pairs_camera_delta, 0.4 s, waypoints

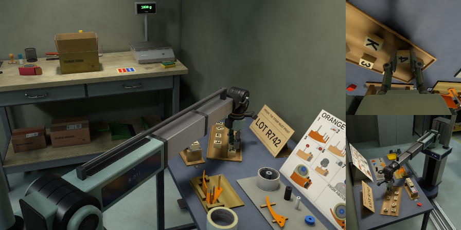R 269 127 1419, 0 90 44, 41 40 -82, 32. Base. Camera 773, 0 -90 -44

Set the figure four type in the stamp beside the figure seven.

position x=-52 y=-52 z=-20 rotation rx=+0.6 ry=-14.1 rz=-9.3 grip=-32 | base forward=+0 left=-1 turn_left=+0.0
